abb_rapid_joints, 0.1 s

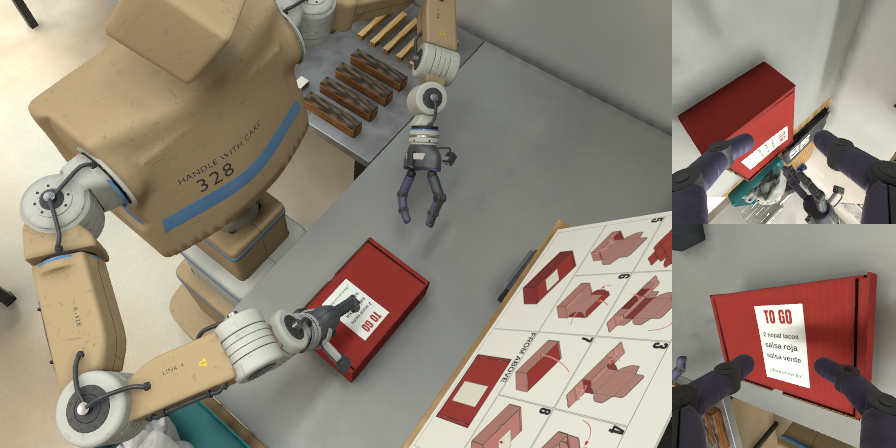R joints 82 35 -76 105 -68 3 -100, 405 -84 151, 7 55 -83, -17 -81 -55, 50, tips 0 -33 146, 0 34 147. L joints 79 72 -97 131 -21 -11 -65, 391 181 156, 47 -67 -57, 75 -3 66, 50, tips 0 33 146, 0 -33 147. Torso joints 475. Base. Camera 584 -316 1070, -30 37 -88, 78 63 -1
T_ROB_R: MoveAbsJ [82.1,34.7,-75.6,104.8,-67.7,2.7,-100.0], vmax, fine, tool0;
T_ROB_R: g_MoveTo 50.1;
T_ROB_R: Set_thumb [0.0,-33.2,145.9];
T_ROB_R: Set_index [0.0,33.5,146.9];
T_ROB_L: MoveAbsJ [78.6,72.2,-97.5,131.4,-20.7,-11.4,-65.4], vmax, fine, tool0;
T_ROB_L: g_MoveTo 49.8;
T_ROB_L: Set_thumb [0.0,33.2,145.9];
T_ROB_L: Set_index [0.0,-33.3,146.9];
Set_torso [475.0];
Set_base [0.0,0.0,0.0];

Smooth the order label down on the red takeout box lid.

T_ROB_R: MoveAbsJ [81.8,26.4,-77.7,95.0,-64.5,1.7,-107.2], vmax, fine, tool0;
T_ROB_R: g_MoveTo 50.4;
T_ROB_R: Set_thumb [0.0,-33.3,145.9];
T_ROB_R: Set_index [0.0,33.2,146.8];
T_ROB_L: MoveAbsJ [78.6,72.2,-97.5,131.4,-20.6,-11.4,-65.4], vmax, fine, tool0;
T_ROB_L: g_MoveTo 49.9;
T_ROB_L: Set_thumb [0.0,33.3,145.9];
T_ROB_L: Set_index [0.0,-33.4,146.8];
Set_base [0.0,0.1,0.0];
